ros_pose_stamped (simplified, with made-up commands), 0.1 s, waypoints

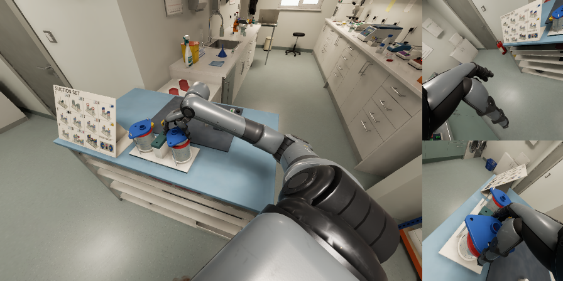R 592 -238 173, -1 0 -100, 85 53 -1, 95, tips 17 -9 123, 29 103 125, 6 102 125, -14 43 56. L 371 481 398, 0 0 -100, -100 0 0, 96, tips 17 13 122, 29 -106 123, 6 -107 125, -18 -107 121. Base. Head -38 45. Camera 114 -50 624, 56 -44 -71, -62 -79 0
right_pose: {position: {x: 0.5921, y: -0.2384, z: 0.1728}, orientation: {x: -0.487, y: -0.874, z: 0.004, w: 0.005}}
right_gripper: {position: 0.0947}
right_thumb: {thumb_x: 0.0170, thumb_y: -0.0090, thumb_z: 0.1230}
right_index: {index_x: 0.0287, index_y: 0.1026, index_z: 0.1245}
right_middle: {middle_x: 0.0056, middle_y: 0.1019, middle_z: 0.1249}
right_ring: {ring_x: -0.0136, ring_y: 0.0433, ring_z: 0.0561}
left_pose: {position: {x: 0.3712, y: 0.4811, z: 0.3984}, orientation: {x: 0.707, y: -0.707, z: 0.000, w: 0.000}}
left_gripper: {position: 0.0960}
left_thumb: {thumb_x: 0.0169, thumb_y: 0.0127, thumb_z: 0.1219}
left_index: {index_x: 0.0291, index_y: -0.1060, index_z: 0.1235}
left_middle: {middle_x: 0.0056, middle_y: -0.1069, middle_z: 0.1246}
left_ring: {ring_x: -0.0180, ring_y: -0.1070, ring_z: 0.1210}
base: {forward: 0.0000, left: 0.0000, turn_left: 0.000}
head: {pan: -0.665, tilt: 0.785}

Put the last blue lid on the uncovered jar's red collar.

right_pose: {position: {x: 0.5913, y: -0.2388, z: 0.1652}, orientation: {x: -0.488, y: -0.873, z: -0.002, w: -0.001}}
right_gripper: {position: 0.0807}
right_thumb: {thumb_x: 0.0180, thumb_y: 0.0196, thumb_z: 0.1262}
right_index: {index_x: 0.0287, index_y: 0.0892, index_z: 0.1276}
right_middle: {middle_x: 0.0056, middle_y: 0.0855, middle_z: 0.1244}
right_ring: {ring_x: -0.0134, ring_y: 0.0434, ring_z: 0.0561}
left_pose: {position: {x: 0.3707, y: 0.4811, z: 0.3985}, orientation: {x: 0.707, y: -0.707, z: 0.000, w: 0.000}}
base: {forward: -0.0004, left: 0.0000, turn_left: 0.001}
head: {pan: -0.649, tilt: 0.786}
